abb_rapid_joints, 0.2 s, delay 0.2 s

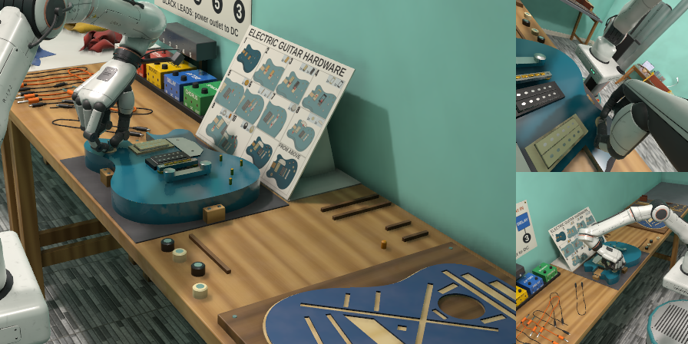R joints -43 40 71 -44 139 140, 420 356 849, -6 -4 -100, -86 -50 7, 3, tips 21 49 155, 25 83 158, 9 64 89, -14 61 79, -31 59 72. Torso joints 381. Base. Camera 3 -1236 1520, 40 82 -41, 90 -43 2
MoveAbsJ [-43.2,40.5,70.9,-44.4,139.1,139.7], vmax, fine, tool0;
g_MoveTo 3.4;
Set_thumb [20.9,48.9,154.8];
Set_index [25.2,83.0,157.9];
Set_middle [9.4,64.2,88.9];
Set_ring [-14.3,61.4,79.4];
Set_little [-31.1,59.1,71.8];
Set_torso [380.5];
Set_base [0.0,0.0,0.0];

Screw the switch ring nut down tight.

MoveAbsJ [-43.1,40.6,70.7,-44.1,139.2,140.1], vmax, fine, tool0;
g_MoveTo 6.6;
Set_thumb [20.8,46.3,154.9];
Set_index [25.2,84.5,158.0];
Set_middle [9.4,63.8,89.2];
Set_ring [-14.7,61.1,79.4];
Set_little [-30.3,58.7,72.3];
Set_base [0.2,-0.1,0.0];
